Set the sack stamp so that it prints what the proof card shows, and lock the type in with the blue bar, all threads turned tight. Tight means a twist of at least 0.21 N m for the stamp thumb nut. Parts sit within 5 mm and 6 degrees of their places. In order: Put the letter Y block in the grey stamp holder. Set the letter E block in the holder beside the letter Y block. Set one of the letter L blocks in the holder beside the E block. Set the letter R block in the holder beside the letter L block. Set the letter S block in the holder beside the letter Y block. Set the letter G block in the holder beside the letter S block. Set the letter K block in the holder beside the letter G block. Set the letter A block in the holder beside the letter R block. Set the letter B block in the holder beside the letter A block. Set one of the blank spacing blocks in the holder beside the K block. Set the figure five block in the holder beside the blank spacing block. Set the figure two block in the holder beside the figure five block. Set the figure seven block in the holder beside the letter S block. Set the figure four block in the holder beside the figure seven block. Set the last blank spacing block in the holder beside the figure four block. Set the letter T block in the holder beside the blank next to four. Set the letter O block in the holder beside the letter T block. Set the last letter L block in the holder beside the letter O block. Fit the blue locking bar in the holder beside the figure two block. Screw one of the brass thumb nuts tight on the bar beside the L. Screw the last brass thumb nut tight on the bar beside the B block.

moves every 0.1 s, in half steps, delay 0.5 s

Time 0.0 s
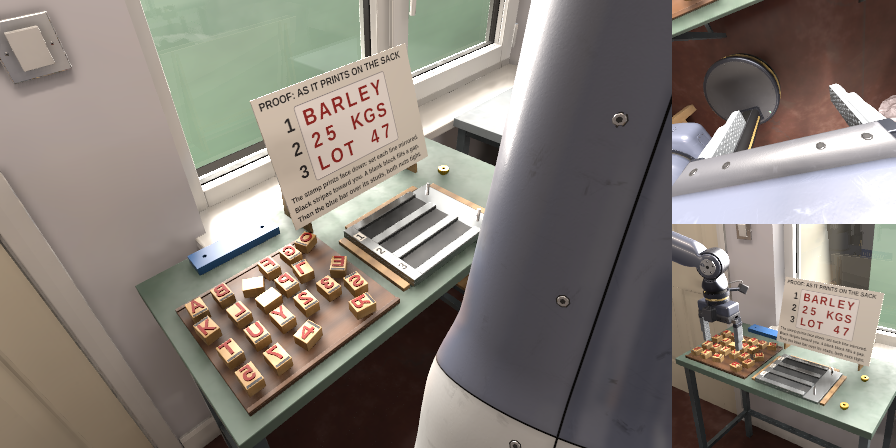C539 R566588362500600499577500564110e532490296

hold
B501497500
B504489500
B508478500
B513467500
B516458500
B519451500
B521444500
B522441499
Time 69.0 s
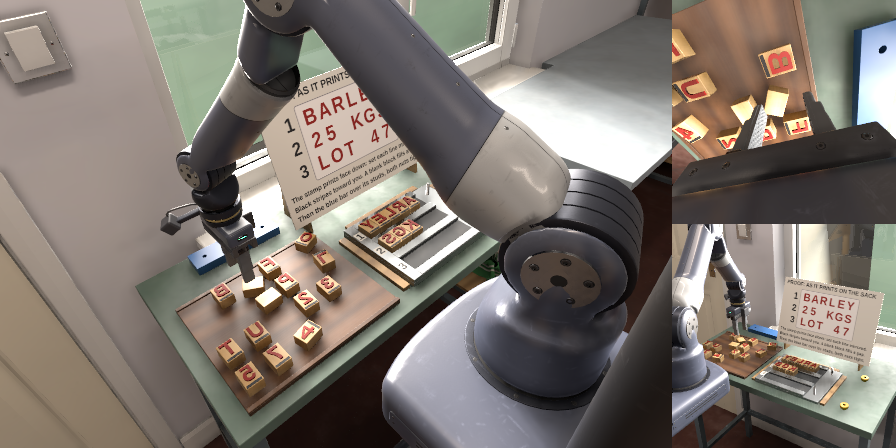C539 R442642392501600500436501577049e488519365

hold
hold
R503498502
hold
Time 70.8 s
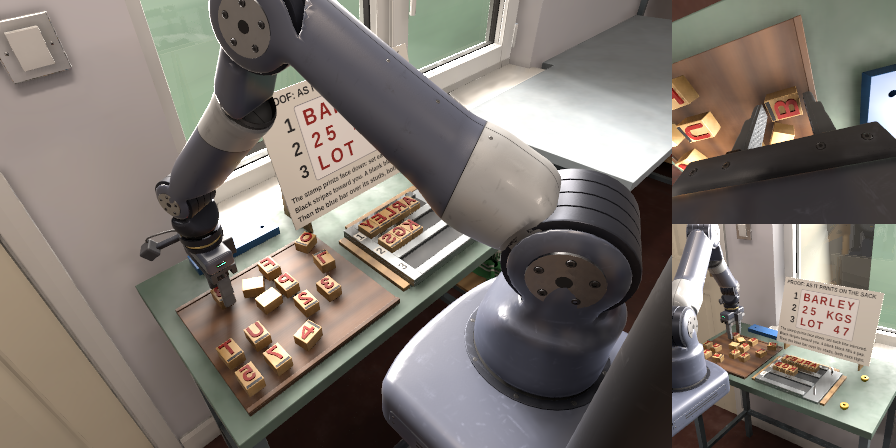C539 R437650389500600500436500577049e485524365

hold
hold
hold
R503470499
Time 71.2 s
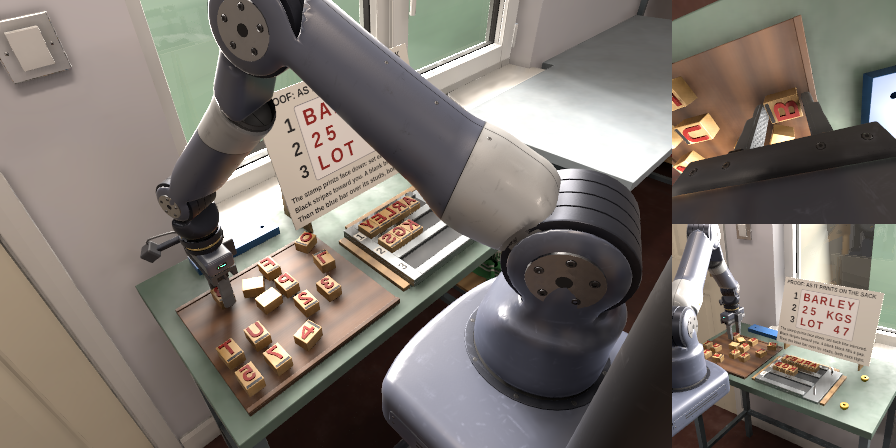C539 R437650389500600500436501577040e484525366

R506444501
R522438513
R545452527
R571468545
R595482559
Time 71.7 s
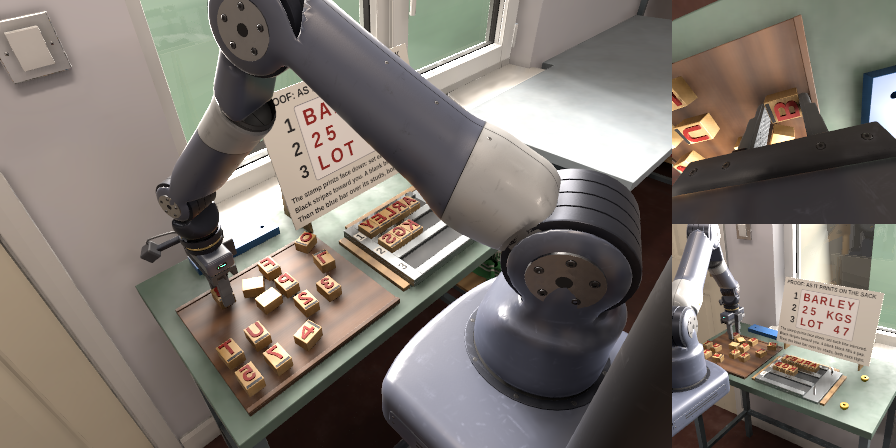C539 R437650389500600500436500577039e484525366

R609490567
R609492567
R606494568
R609496567
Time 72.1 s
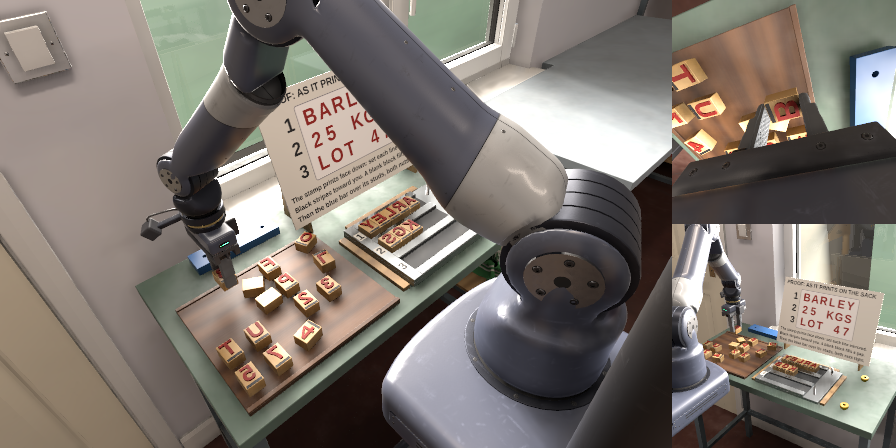C539 R441639391500600500436500577039e491517365

R607498566
R607500566
R606498568
R606498568
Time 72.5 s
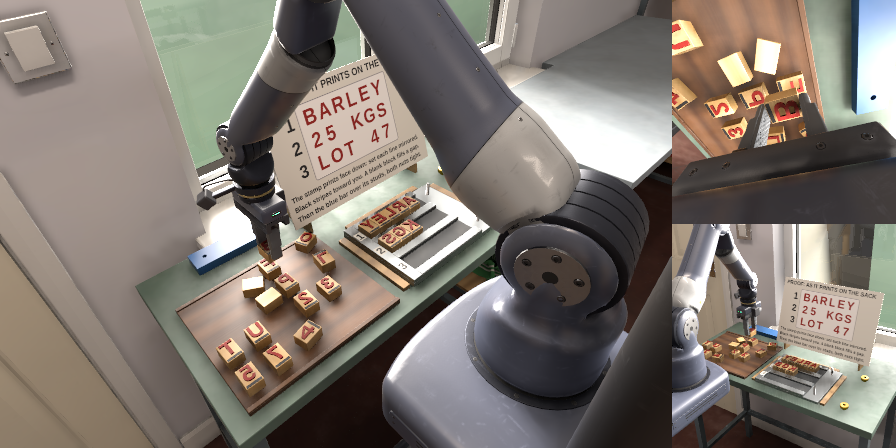C539 R462636405500600499437500577039e503510373

R605500565
R605500565
R606502568
R607508566
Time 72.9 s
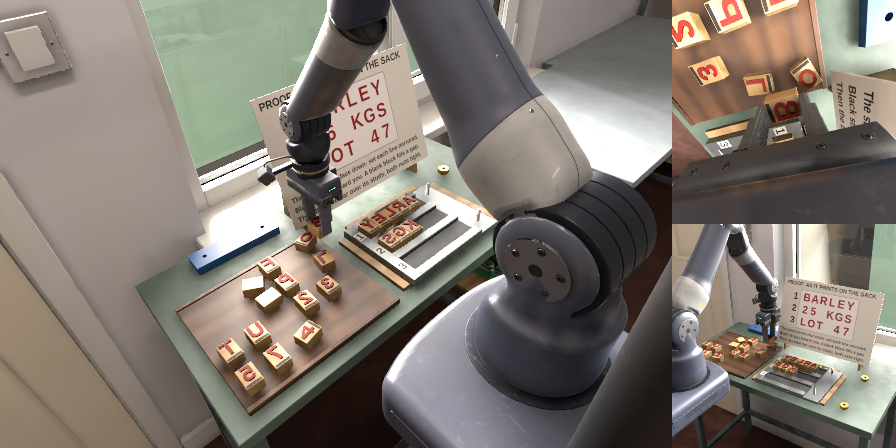C539 R485636420500600499436501577039e515508382

R605514565
R599516561
R578516549
R550510533
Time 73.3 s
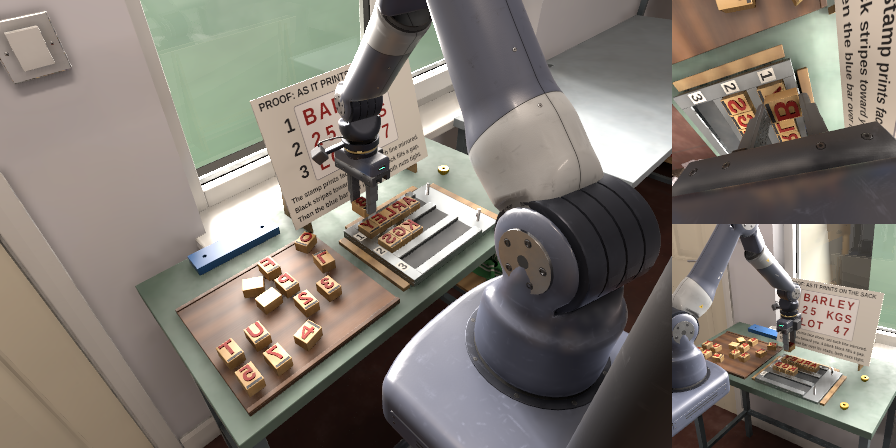C539 R508636434500600499436501577039e528509390

R526504515
hold
hold
hold
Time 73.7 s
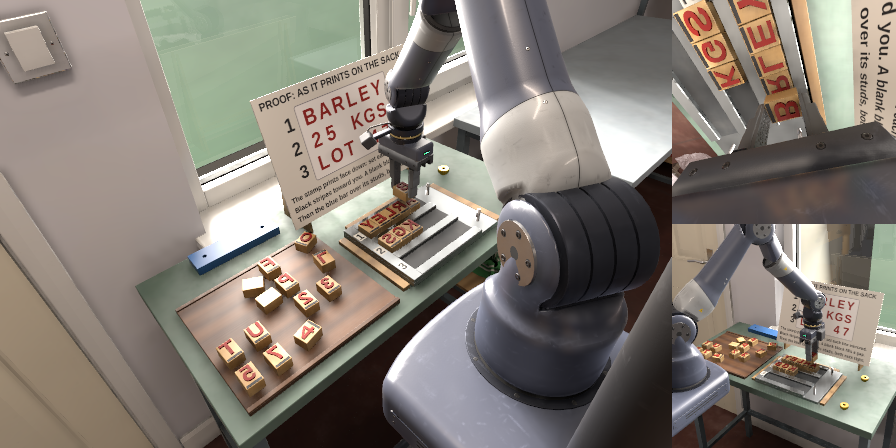C539 R530639448500600499436501577039e541513398

R500500500
hold
R501508498502498501500
R501526498
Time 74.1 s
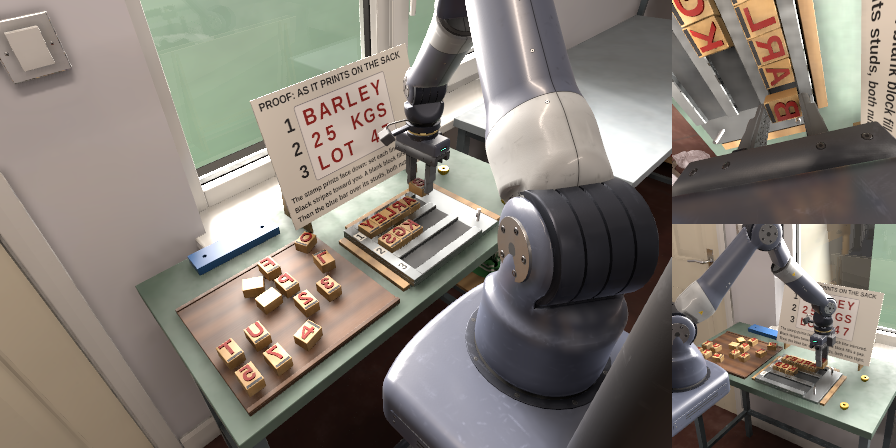C539 R537641453500600499436501577039e544516401

R500534500
R500530500
R498520499
R499514497
